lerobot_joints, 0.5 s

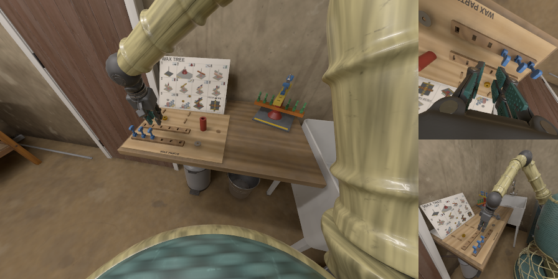R joints 144 -2 54 103 -56 -54 89, 644 202 129, 34 -4 -94, 13 99 0, 26. Torso joints 464. Base. Camera 132 -4 477, 72 -4 -69, -6 -100 0
{"j1.pos": 144.3, "j2.pos": -2.4, "j3.pos": 54.0, "j4.pos": 102.8, "j5.pos": -56.2, "j6.pos": -54.4, "j7.pos": 88.6, "grip.pos": 23, "t1.pos": 464.1, "forward.pos": 0.0, "left.pos": 0.0, "turn_left.pos": 0.0}

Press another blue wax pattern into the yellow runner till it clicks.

{"j1.pos": 144.4, "j2.pos": -7.9, "j3.pos": 54.1, "j4.pos": 100.1, "j5.pos": -53.6, "j6.pos": -54.9, "j7.pos": 95.8, "grip.pos": 23, "t1.pos": 464.3, "forward.pos": 0.0, "left.pos": 0.1, "turn_left.pos": 0.0}
